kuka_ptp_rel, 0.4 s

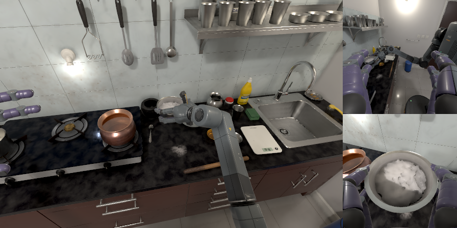R joints 9 3 4 102 -149 56 -120, 767 -129 288, 80 35 -48, 39 -92 -1, 129, tips 22 -73 175, 22 76 175, -22 68 176, -22 -63 176. L joints -5 38 30 116 -51 94 -144, 423 252 585, 9 -99 -11, -99 -10 4, 151, tips 22 88 176, 22 -88 176, -22 -88 176, -22 88 176. Torso joints 817. Camera 133 -15 826, 74 -13 -66, -18 -98 0

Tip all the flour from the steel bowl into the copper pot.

R: PTP_REL {A1 6.55, A2 -0.59, A3 -3.75, A4 1.46, A5 2.97, A6 14.30, A7 2.46}
R: GRIP(114.8)
L: PTP_REL {A1 -0.01, A2 0.00, A3 0.02, A4 0.06, A5 0.01, A6 -0.02, A7 0.05}
